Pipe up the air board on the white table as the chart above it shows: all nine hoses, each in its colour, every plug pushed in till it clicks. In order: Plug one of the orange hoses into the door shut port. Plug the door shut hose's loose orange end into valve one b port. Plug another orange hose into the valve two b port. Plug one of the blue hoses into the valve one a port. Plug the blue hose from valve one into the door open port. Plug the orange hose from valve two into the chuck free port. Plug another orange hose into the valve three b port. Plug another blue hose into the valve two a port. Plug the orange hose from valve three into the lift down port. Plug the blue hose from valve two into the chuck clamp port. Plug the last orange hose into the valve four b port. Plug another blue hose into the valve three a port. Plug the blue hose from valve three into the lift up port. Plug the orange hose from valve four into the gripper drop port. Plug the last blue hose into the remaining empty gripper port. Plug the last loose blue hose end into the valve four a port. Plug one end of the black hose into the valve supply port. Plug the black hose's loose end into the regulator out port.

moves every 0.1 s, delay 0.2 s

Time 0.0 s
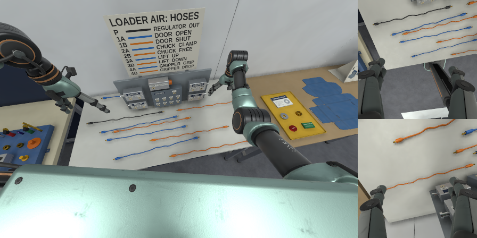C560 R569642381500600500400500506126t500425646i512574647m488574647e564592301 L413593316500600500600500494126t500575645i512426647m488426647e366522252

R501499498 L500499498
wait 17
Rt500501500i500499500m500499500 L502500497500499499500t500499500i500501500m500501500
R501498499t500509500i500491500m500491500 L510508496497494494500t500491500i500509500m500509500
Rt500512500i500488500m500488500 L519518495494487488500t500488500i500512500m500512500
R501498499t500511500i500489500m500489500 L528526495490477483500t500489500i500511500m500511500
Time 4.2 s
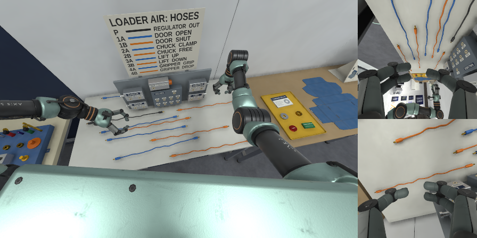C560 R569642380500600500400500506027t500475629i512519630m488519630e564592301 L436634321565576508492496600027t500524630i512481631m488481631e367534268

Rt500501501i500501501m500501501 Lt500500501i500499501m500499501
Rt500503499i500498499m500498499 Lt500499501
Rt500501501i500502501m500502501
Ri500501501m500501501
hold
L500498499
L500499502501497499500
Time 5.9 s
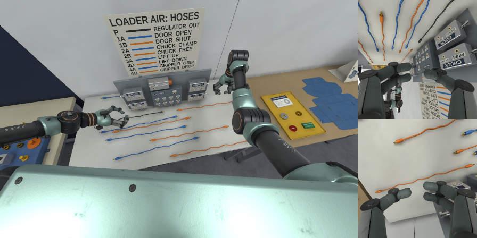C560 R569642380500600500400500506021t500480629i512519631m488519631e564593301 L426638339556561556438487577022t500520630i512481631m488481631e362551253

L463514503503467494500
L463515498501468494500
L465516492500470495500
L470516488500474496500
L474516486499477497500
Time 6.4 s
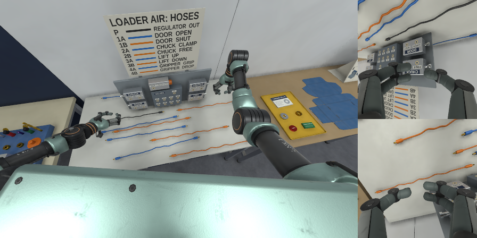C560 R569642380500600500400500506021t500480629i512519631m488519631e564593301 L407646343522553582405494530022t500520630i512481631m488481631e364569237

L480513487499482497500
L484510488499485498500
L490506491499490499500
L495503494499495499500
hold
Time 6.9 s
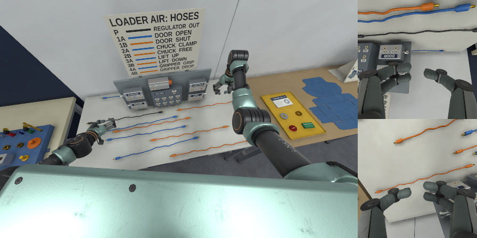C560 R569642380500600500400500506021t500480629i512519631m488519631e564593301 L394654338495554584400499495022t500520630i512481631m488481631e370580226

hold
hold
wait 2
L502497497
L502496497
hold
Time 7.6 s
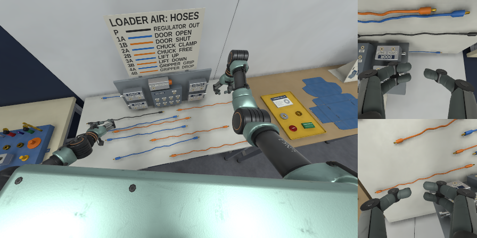C560 R569642380500600500400500506021t500480629i512519631m488519631e564593301 L394654337494554584400500493022t500520630i512481631m488481631e370581225

hold
R501499498 L499498499500499500500
R502501494500501500500 L493499499501493499500
R504504488501503500500 L487499499502487497500
R507508476502510500500 L481501498503480495500
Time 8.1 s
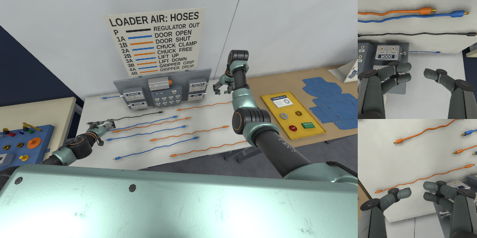C560 R569642380500600500400500506021t500480629i512519631m488519631e564593301 L393654336493554584400500492022t500520630i512481631m488481631e369580226

R509511465502518500500 L478503495503474494500
R511514458503526499500 L478507490502470492500
R512515454504531499500 L481512486501467490500
R512517453503533499500 L488518482499464487500
R511516455503532498500 L498521478497464486500
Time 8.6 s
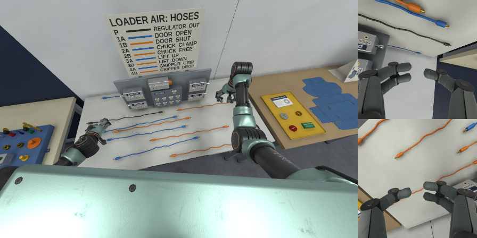C560 R573647365502600504406500535021t500480629i512519631m488519631e566607288 L382657334464554576414512451022t500520630i512481631m488481631e377592221

R511516455503533497500 L510525476495465484500
R511517454503533497500 L521528474494466482500
R511516455502532497500 L534526475492469481500
R511516454501533497500 L545525477491471480500
R511516454501534497500 L555520480489474480500
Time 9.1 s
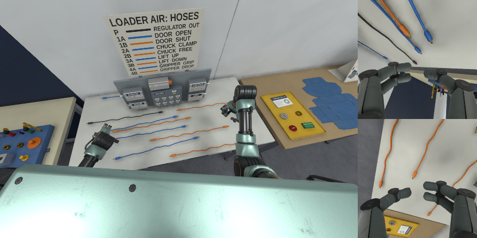C560 R578656342509599507442500581021t500480629i512519631m488519631e568622264 L385670322444572541464524410022t500520630i512481631m488481631e399613220

R511517455501533496500 L559515483489478480500
R511517455500533496500 L559509486489482481500
R510516455500533496500 L555505489490486483500
R510516455500533496500 L548500492491490486500
R510516456499532496500 L538498494493493489500
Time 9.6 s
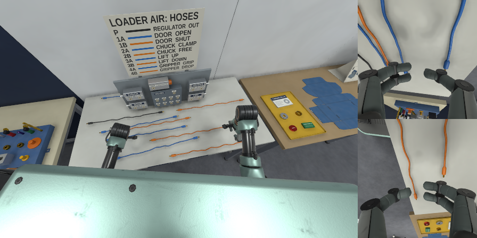C560 R583665319518598501497500600021t500480629i512519631m488519631e570627243 L413679312463593506509510401022t500520630i512481631m488481631e424625229

R510514459499528496500 L522498496496496493500
R508512465499521497500
R506508474499513498500
R503505484499506500500
R501502492500502500500
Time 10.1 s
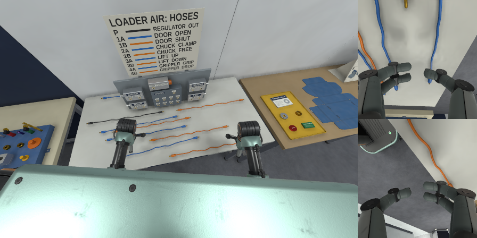C560 R588673298522597490543500590021t500480629i512519631m488519631e575626226 L427679310476597495519500402022t500520630i512481631m488481631e434628234

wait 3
R500499499
hold
L499500499
hold
L499500499
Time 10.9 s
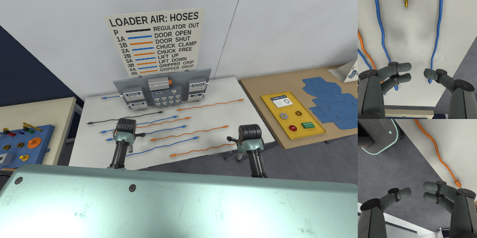C560 R589673295522597489546500589021t500480629i512519631m488519631e577626223 L427679310476597496519500402022t500520630i512481631m488481631e434628234

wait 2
B501499500
B504492500
B512480499
B520466498
B526456498
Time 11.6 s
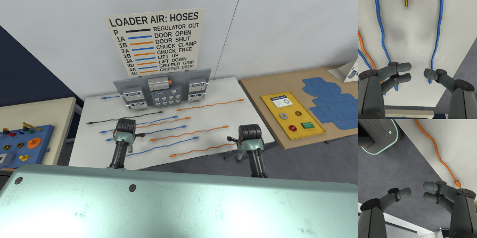C560 R589673295523597489546499589021t500480629i512519631m488519631e578626223 L427679311476597496519500402022t500520630i512481631m488481631e435628234

L506499503499500501500 B528451498
B527454498
B523461498
B516472498
B507488499
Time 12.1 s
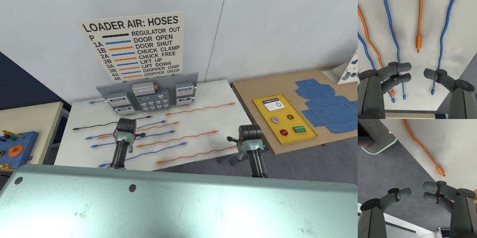C560 R588674295522597489546500589021t500480629i512519631m488519631e576625222 L426679310475597495519499402022t500520630i512481631m488481631e432628233

hold
hold
hold
hold
hold
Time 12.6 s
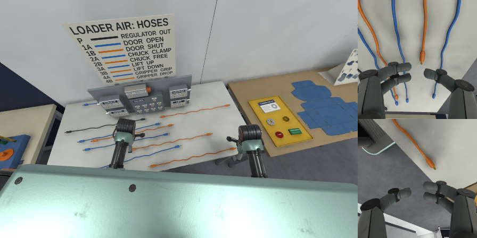C560 R589673295522597489546499589021t500480629i512519631m488519631e577626223 L426679310476597495518500402022t500520630i512481631m488481631e434628234

hold
hold
hold
L500504496
L502510493500499500500
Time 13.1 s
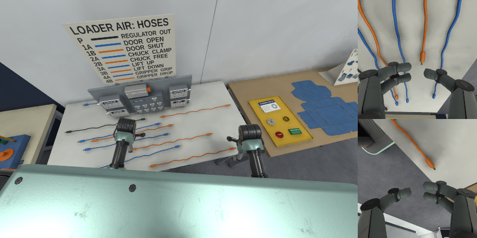C560 R589674295522597489546500589021t500480629i512519631m488519631e577625223 L426679310476597495518500402022t500520630i512481631m488481631e433628234

L504517492500498500500
L504522491
L502523494501499500500
L500519497
L499512499
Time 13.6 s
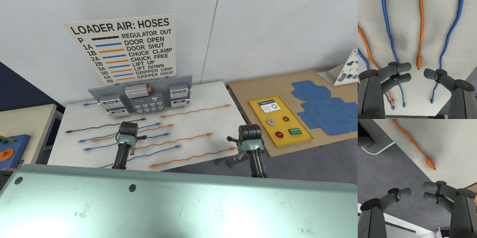C560 R589673295522597489546500589021t500480629i512519631m488519631e577626223 L427686308476597494520499402022t500520630i512481631m488481631e436628232

L500507499
L500503499
hold
hold
L500500499
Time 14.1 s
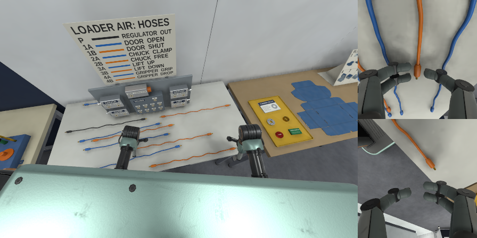C560 R589673295522597489546500589021t500480629i512519631m488519631e577626223 L428692307476597495521500402022t500520630i512481631m488481631e437628231

L500501499
L500503500
L500503500
L500503499
L500503499
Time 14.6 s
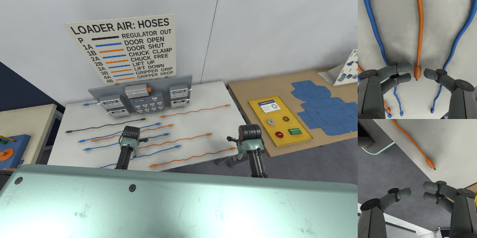C560 R589673295522597489546500589021t500480629i512519631m488519631e577626223 L428693307476597495521500402022t500520630i512481631m488481631e437628231

L499504499
L499504499
L500503499
L500504498
L500499499
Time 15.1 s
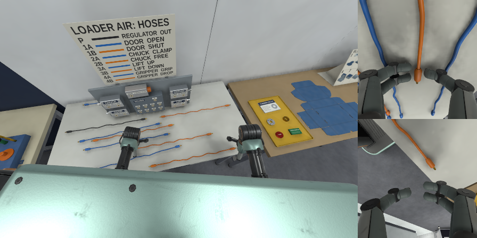C560 R589673295522597489546500589021t500480629i512519631m488519631e577626223 L428695308476597496521501402022t500520630i512482629m488481631e437628232

hold
Li500498502
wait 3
Lt500495500i500504501m500505500
L500501498
Lt500495500i500505501m500505500
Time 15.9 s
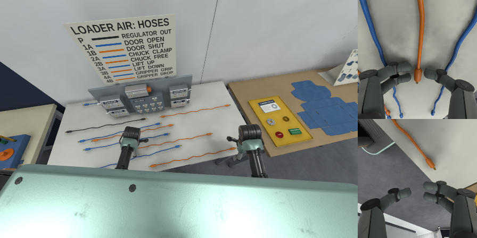C560 R589673295522597489546500589021t500480629i512519631m488519631e577626223 L428695308476597495521500402022t500520630i512482630m488481631e437628232

Lt500496500i500505501m500505500
Li500504501m500505500
Lt500502500i500504501m500501500
Li500504501m500499500
Li500505500
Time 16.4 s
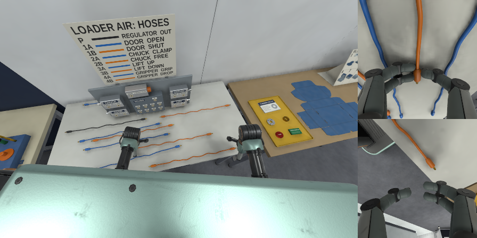C560 R589673295522597489546500589021t500480629i512519631m488519631e577626223 L428695307476597496521501402009t500515630i512489630m488487631e437628231

hold
Lt500493496i500503498m500506497
Lt500485492i500508495m500512494
Lt500480487i500513492m500516491
L499498499t500481488i500514492m500515491
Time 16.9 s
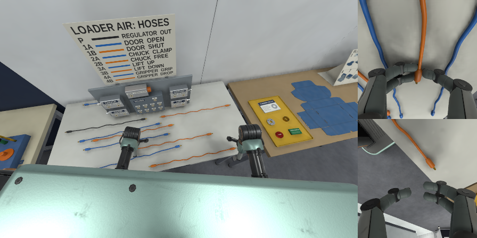C560 R589673295522597489546500589021t500480629i512519631m488519631e577626223 L428695307476597495521501402008t500516629i512492630m488488630e437628231

L499493499m500516491
L498487501500503500500t500484489i500512492m500515492
L496482506500509500500t500486492i500511494m500513494
L493482511500517500500
L490485519500524500500m500513493
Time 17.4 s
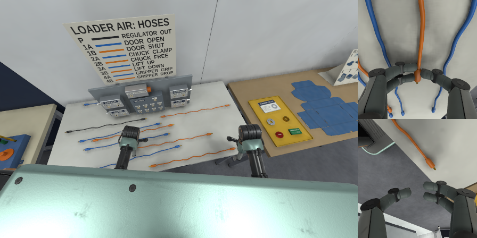C560 R589673295522597489546500589021t500480629i512519631m488519631e577626223 L427692308476597496518500402006t500513629i512492630m488488631e436628231

L488490523500529500500
L487492525500532500500
L487494525500532500500
L487495526500532500500
L486495526500532500500
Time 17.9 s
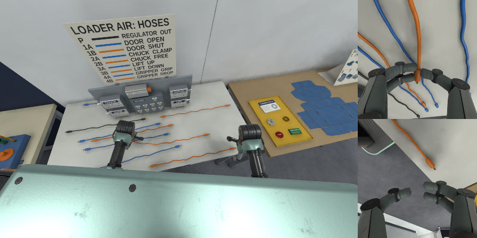C560 R589673295522597489546500589021t500480629i512519631m488519631e577626223 L422686319476597507471500404006t500513630i512492631m488488631e430627235

L486495526500533500500
L486495525500533500500
L486495525500533500500
L486495525501532500500
L486495527501532499500
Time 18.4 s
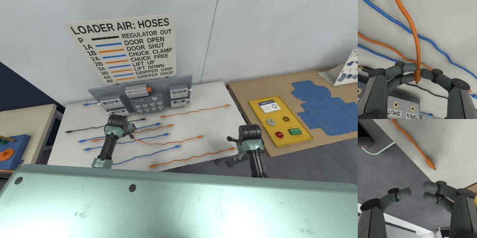C560 R589673295522597489546500589021t500480629i512519631m488519631e577625223 L415684333484597518423499436006t500513630i512492631m488488631e419625242

L487496527500529500500
L488498527500524500500
L491500525500518500500
L494500518500509500500
L498500511
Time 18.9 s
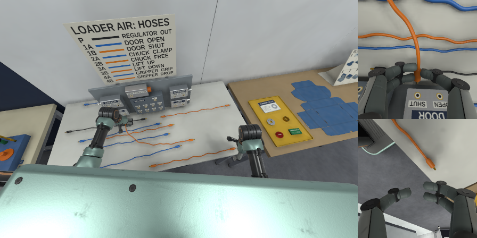C560 R589673295522597489546500589021t500480629i512519631m488519631e578625223 L409683347495597524402500481006t500513630i512492631m488488631e411621253

hold
L500499500
hold
hold
L500498500
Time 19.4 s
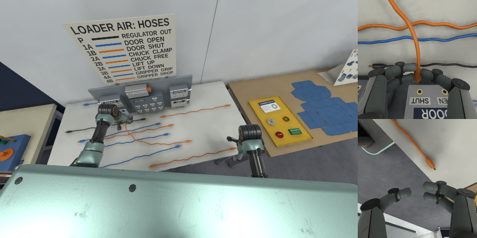C560 R589673295522597489546500589021t500480629i512519631m488519631e577625222 L408683352496597524401500486006t500513630i512492631m488488631e411621258

L499498501
L498497503
L497497504500499500500
L497497504
L498498503500499500500
L499497503
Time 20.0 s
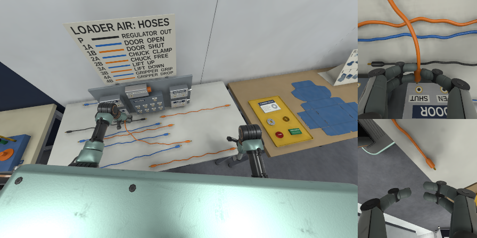C560 R589673295522597489546500589021t500480629i512519631m488519631e578625223 L407683353496597524401500485006t500513630i512492631m488488631e411620260

L499497504500499500500
L498498504
L498498504
L498498504
L499498504
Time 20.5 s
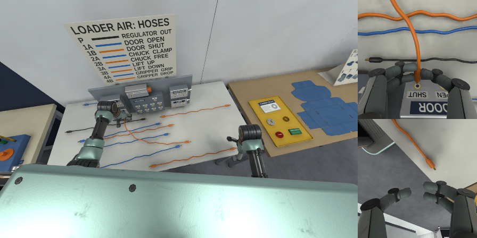C560 R589673295522597489546500589021t500480629i512519631m488519631e578625222 L406682355496597524401500484006t500513630i512492631m488488631e411620262

L499499505
L499499505
L499498505500499500500
L499498505
L499498506500500500500t500484489i500513492m500515491
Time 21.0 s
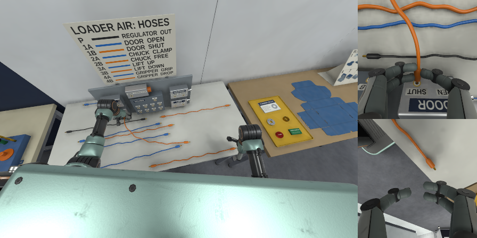C560 R589673295522597489546500589021t500480629i512519631m488519631e578625222 L405682358496597524401500484006t500513630i512492631m488488631e412619265

L498498507t500482488i500515491m500516491
L498498509t500481486i500516489m500518489
L498498509i500516490
L498496510
L497496512
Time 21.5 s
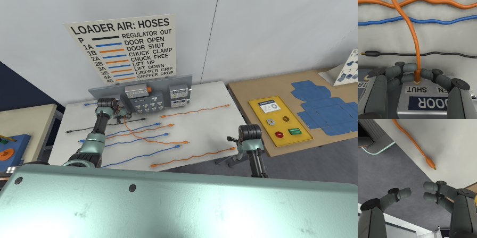C560 R589673295522597489546500589021t500480629i512519631m488519631e577626223 L405682361496597523401500483006t500513630i512492631m488488631e412618268

L497496514
L497496515
L497496513
L497495513
hold
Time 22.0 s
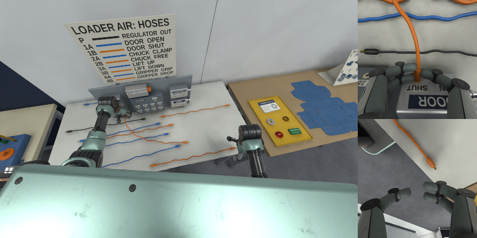C560 R589673296522597489546499589021t500480629i512519631m488519631e577626224 L404682363496597522401500483006t500513630i512492631m488488631e413618271

hold
R500500502 L498495510t500482487i500515490m500517490
R502500501 L498495507t500489493i500507494m500509494
R504501500 L498496506t500501498i500495498m500498498
R506501498 L499496505t500507500i500490499m500493499
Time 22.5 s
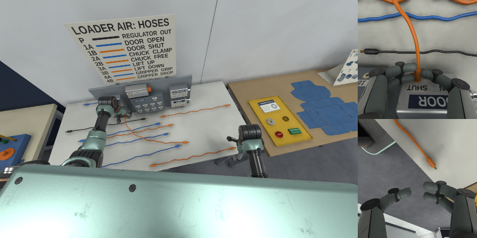C560 R589673296522597489546499589021t500480629i512519631m488519631e577626224 L404682363496597522401500483006t500513630i512492631m488488631e413618272

R509501495 Lt500508500i500490500m500493499
R512501494 L500497499t500507501i500491500m500493501
R515502492 L501492496t500503501i500496501m500494502
R517502491 L502487493500499500500i500499500m500495502
R519502490 L503482487500496500500t500499500i500501500m500498501
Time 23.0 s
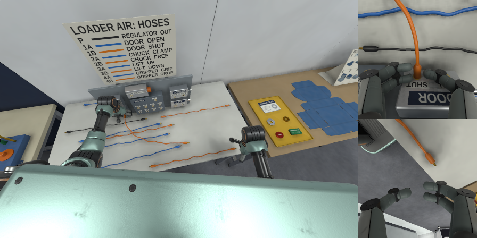C560 R593674293522597489546500589021t500480629i512519631m488519631e584623220 L404681363496597523401500483020t500520629i512481630m488483629e413618270

R521503489 L505478481500491500500m500501500
R522503489 L508481475500482500500i500501500
R524503489 L511487471500473500500
R524503489500501500500 L512492469500469500500
R523503489 L513494469500468500500
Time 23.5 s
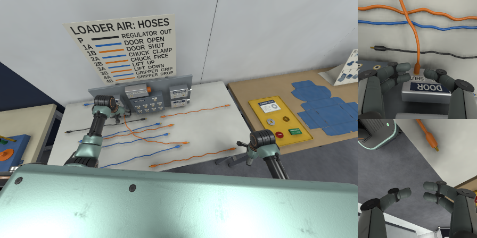C560 R603676289522597489546500589021t500480629i512519631m488519631e598616216 L406672356493597523404500470023t500520629i512480630m488480631e410619262

R521503490 L512494470500468500500
R519502491 L512493469500467500500
R517502491 L512492469500467501500
R515502492 L512493470500468501500
R513501494 L512494470500469501500
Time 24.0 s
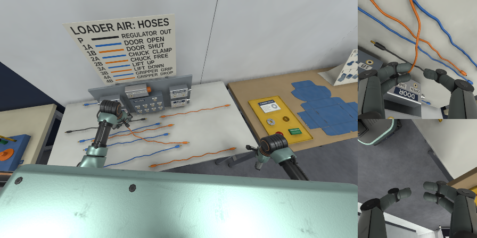C560 R614678284522597488547500588021t500480629i512519631m488519631e612605213 L412669340481597516436500423022t500520629i512481630m488481631e415623252

R510501495 L511494471500470500500
R508500495 L510494472500473500500
R506500496 L509494474500478500500
R504500497 L507495480500487500500
R502500497 L505496486500494500500
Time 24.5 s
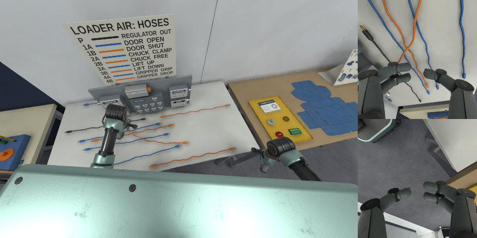C560 R620679281522597488547500588021t500480629i512519631m488519631e619598213 L418666325475597504485500401022t500520629i512481630m488481631e423626245

R501499498
L500499497
hold
hold
hold
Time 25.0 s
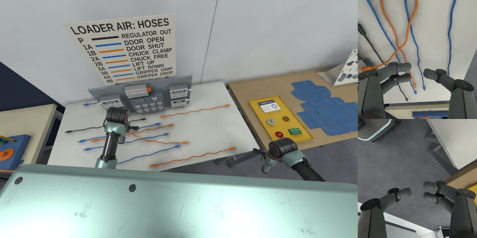C560 R622679280522597488547500588021t500480629i512519631m488519631e620596213 L420664319474597501497500400022t500520629i512481630m488481631e425627242

hold
R498499500
hold
hold
R499499499
hold
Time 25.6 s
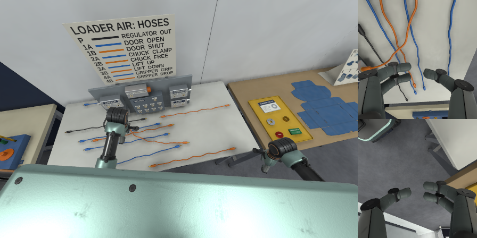C560 R622679281522597488547500588021t500480629i512519631m488519631e620597213 L420664319474597501497500400022t500520629i512481630m488481631e425627242

hold
B500503503
B499511511
B498523523
B497536535
B496547546
B495556555
